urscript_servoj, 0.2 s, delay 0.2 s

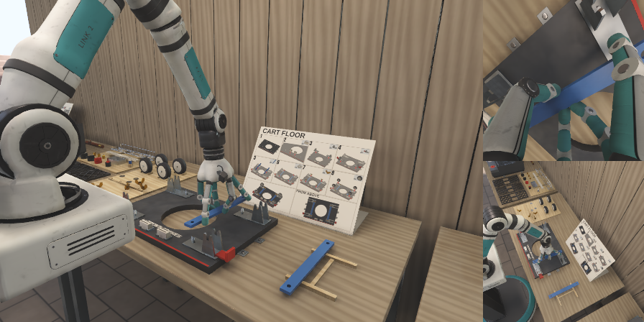R joints -3 27 121 -11 33 -77, 503 -3 85, 0 -11 -99, 0 99 -11, 21, tips 0 -20 146, 89 -29 145, 9 15 145, -9 15 145, -100 -32 140. Torso joints 693. Base. Camera -108 -543 464, 77 58 -28, 60 -80 1
servoj([-0.0524, 0.4725, 2.1095, -0.1984, 0.5744, -1.3503])
rq_move(221)
set_thumb([0.000, -0.020, 0.146])
set_index([0.089, -0.029, 0.145])
set_middle([0.009, 0.015, 0.145])
set_ring([-0.009, 0.015, 0.145])
set_little([-0.100, -0.032, 0.140])
set_torso([0.693])
set_base([0.000, 0.000, 0.0000])

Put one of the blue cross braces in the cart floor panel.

servoj([-0.0534, 0.5042, 2.1066, -0.1962, 0.5427, -1.3481])
rq_move(245)
set_thumb([0.000, 0.012, 0.122])
set_index([0.090, -0.030, 0.145])
set_middle([0.012, -0.011, 0.132])
set_ring([-0.012, -0.011, 0.132])
set_base([0.000, 0.000, 0.0002])
